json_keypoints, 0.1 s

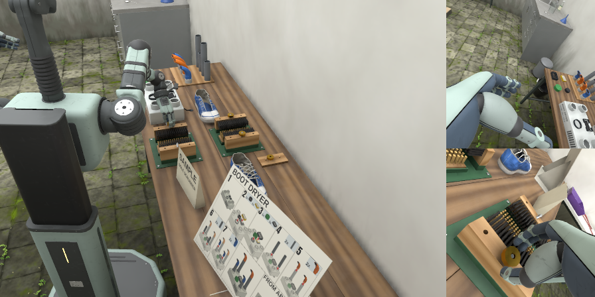R 457 -271 95, 0 -1 -100, -91 -42 1, 37, tips 12 14 104, 20 63 105, 6 64 105, -8 34 53. L 479 314 449, 36 -84 -42, -77 -51 38, 81, tips 13 10 103, 18 -89 104, 3 -89 105, -11 -90 102. Base. Camera -941 -535 967, 81 1 -59, 2 -100 1
{"right": {"points": [457.8, -270.4, 214.9, 482.9, -259.3, 94.7, 431.6, -283.1, 95.1], "thumb": [12.3, 14.3, 103.9], "index": [19.6, 63.3, 104.8], "middle": [5.7, 63.9, 105.0], "ring": [-8.5, 33.8, 52.6]}, "left": {"points": [436.2, 414.2, 498.6, 440.2, 287.9, 467.8, 517.6, 339.6, 429.8], "thumb": [12.6, 10.3, 103.3], "index": [17.7, -89.0, 104.3], "middle": [3.4, -89.5, 105.3], "ring": [-10.6, -90.1, 102.1]}, "base": [0.0, 0.0, 0.000]}

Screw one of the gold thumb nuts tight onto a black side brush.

{"right": {"points": [457.1, -272.3, 215.6, 474.3, -250.5, 95.4, 439.2, -295.3, 95.8], "thumb": [12.6, 14.2, 103.9], "index": [19.6, 63.8, 104.8], "middle": [5.6, 64.1, 105.0], "ring": [-8.5, 33.8, 55.0]}, "left": {"points": [435.9, 413.6, 499.1, 439.9, 287.3, 468.1, 517.3, 339.1, 430.1]}, "base": [0.1, 0.0, 0.000]}
